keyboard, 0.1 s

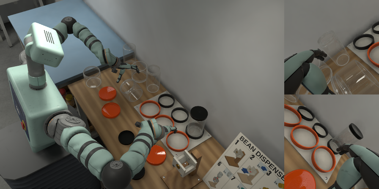R 92 1049 676, -4 100 0, 79 3 62, 81, tips 13 -28 92, 18 107 92, 3 107 94. L -78 1037 1068, 13 98 -16, -83 2 -56, 81, tips 12 28 93, 18 -106 92, 3 -107 94. Base. Camera 1173, 0 74 67, 100 0 0

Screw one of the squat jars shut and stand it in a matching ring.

R> a6 f14 s4 q5 l1
